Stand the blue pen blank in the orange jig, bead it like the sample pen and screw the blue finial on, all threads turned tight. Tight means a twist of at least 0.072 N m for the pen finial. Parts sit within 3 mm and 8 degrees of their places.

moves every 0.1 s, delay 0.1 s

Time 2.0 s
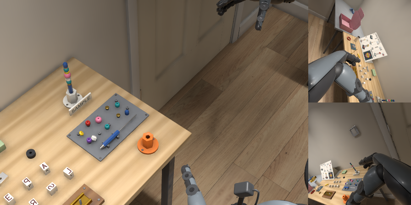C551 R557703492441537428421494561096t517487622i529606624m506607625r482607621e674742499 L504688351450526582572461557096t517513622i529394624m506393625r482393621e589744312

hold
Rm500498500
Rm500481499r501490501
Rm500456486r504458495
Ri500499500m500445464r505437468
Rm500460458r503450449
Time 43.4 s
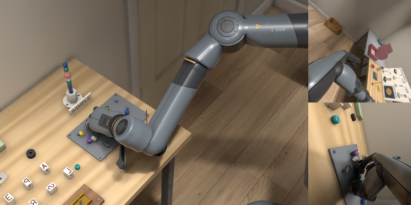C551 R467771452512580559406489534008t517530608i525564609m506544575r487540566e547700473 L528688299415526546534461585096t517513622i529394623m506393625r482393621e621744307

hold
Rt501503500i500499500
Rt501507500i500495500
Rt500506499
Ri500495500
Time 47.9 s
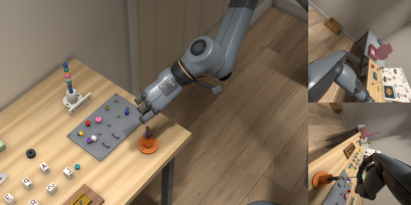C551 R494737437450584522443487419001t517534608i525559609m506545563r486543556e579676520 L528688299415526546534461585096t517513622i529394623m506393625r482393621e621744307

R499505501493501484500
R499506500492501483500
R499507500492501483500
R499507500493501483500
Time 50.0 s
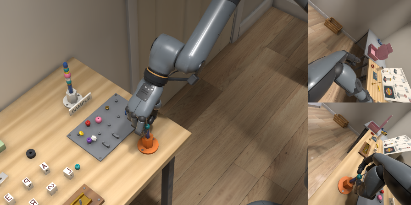C551 R495752436499600499438499422012t517528615i526568619m506544569r487541561e571667510 L528688299415526546534461585096t517513622i529394623m506393625r482393621e621744307

Rt501475501i502520499m500500504
Rt500489498i501510497r500500502
Rt500495499
hold
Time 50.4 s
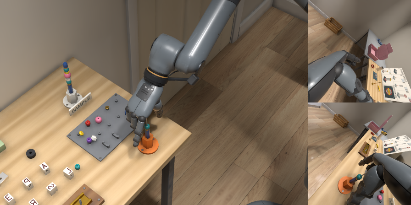C551 R495752436499600499438499422067t517490623i529604624m506543575r487540566e571667510 L528688299415526546534461585096t517513622i529394623m506393625r482393621e621744307

hold
R500487500t500510502i500498500
R500471500t500511502i499493500
R500457500t500512501i499491500
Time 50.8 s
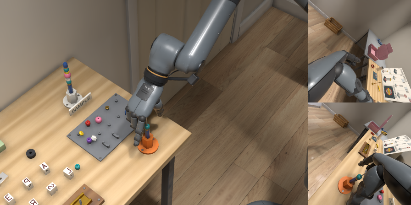C551 R495750436499600499438499422066t517489623i528600625m506543575r487540567e571666511 L528688299415526546534461585096t517513622i529394623m506393625r482393621e621744307

R500452500t500511500i499493499e511483501
R499456500500496501500t500510500i499492499e509487501
R497465500499492504500t500511500i499491500
R494480500498488507500t500512500i499490500
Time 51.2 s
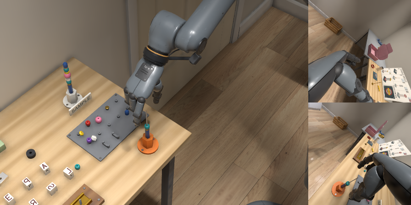C551 R495734436499600499438499421047t517504624i528590625m506544575r487540567e576660512 L528688299415526546534461585096t517513622i529394623m506393625r482393621e621743307

R492493500498486508500t500510500i499489500
R492499500498484509500t500508500i499489500
R493500499497484509500t500507500i499488500
R492500500497484509500t500507500i500494500
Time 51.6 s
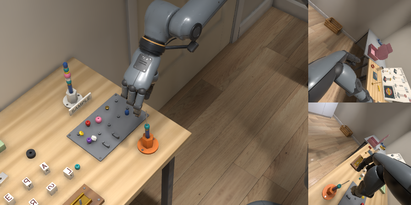C551 R492726436489599496454491412027t517516624i526577625m506544575r487540567e576665514 L528688299415526546534461585096t517513622i529394623m506393625r482393621e621744307

R492500500497484510500t500508500i500494500
R492500501498484510500t500502499i499494499m500500499r500500499
R492500500498484510500t500501500i500497500m500501500r500500501e494517500
R492500500497484509500t500501499i500498499r500500501
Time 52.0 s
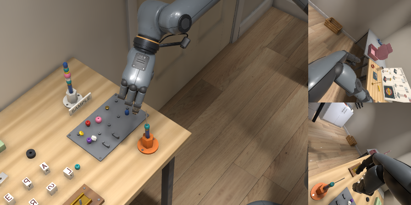C551 R488726436475596487481482403013t517525624i525566625m506544575r487540566e574674516 L528688299415526546534461585096t517513622i529394623m506393625r482393621e621743307

R492500500497484509500t500506499i499495499m500500499r500500499
R492500500498484510500t500501500i500500499m500499500r500500499
R492500501498484510500t500502500i500498500m500500499r500500499
R492500500498484509500t500499501i501504501m500500501r500500501
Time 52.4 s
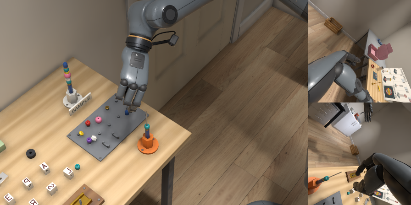C551 R484726436467592477504477403008t517528623i525562624m506544574r487540566e571682515 L528688299415526546534461585096t517513622i529394623m506393625r482393621e621743307

R491500500498484509500
R491500500498484510500e489512490
R491501501497484510500e489511489
R491500501497484509500
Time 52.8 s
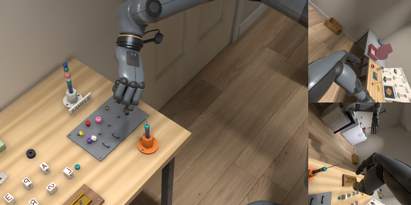C551 R480726435460584464534477409011t517527624i525565625m506544575r487540567e567689512 L528688299415526546534461585096t517513622i529394623m506393625r482393621e621743307

R491501500498484509500
R492500500498487508500
R494500500499490506500
R497500500499494504500
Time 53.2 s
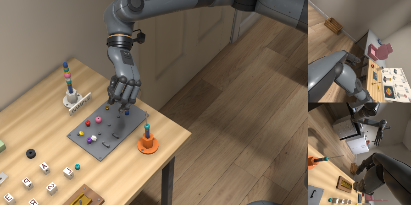C551 R476726435459577452556480420011t517527624i525565625m506544575r487540567e562694506 L528688299415526546534461585096t517513622i529394623m506393625r482393621e621743307

hold
hold
hold
B504500500
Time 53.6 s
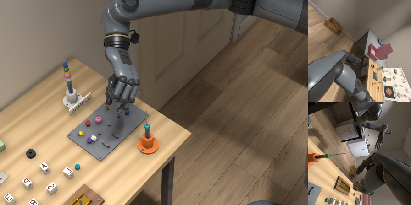C551 R475726435459575449561481423011t517527624i525565625m506544575r487540567e560695504 L528688299415526546534461585096t517513622i529394623m506393625r482393621e621744307

B517500500
B531500500
B539500500
R496503502500500499500 B535500500
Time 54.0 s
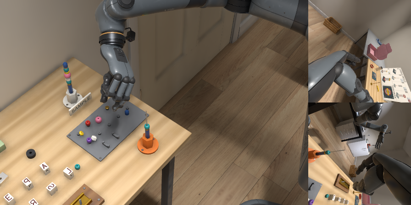C551 R472724436458575449561482423011t517527624i525566625m506544575r487540567e554694506 L525688300415526546534461585096t517513622i529394623m506393625r482393621e614744309

B521500500
hold
hold
hold
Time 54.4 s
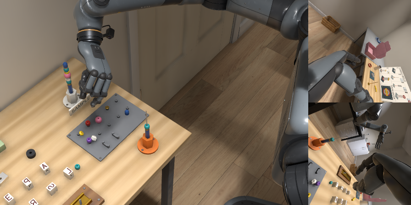C551 R459726440459576449561481423011t517527624i525566625m506544575r487540567e545694509 L511689304415527546534461585096t517513622i529394623m506393625r482393621e605744312

R498502501
hold
hold
hold
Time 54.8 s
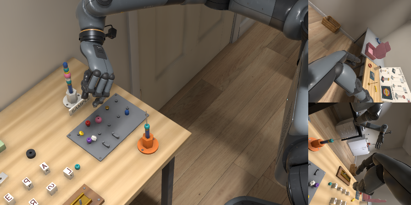C551 R460726440459576449561481423011t517527624i525566625m506544575r487540567e545694509 L512689304415527546534461585096t517513622i529394623m506393625r482393621e605744312

hold
hold
R499503500
R499513500
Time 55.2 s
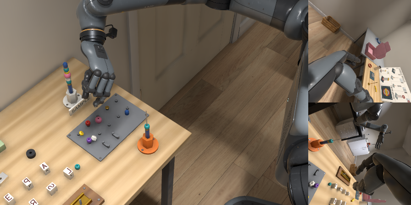C551 R460726440459576449561481423011t517527624i525566625m506544575r487540567e545694509 L512688304415526546534461585096t517513622i529394623m506393625r482393621e605744312

R499526501
R497540501
R496549501e499519494
R496553501e498521491
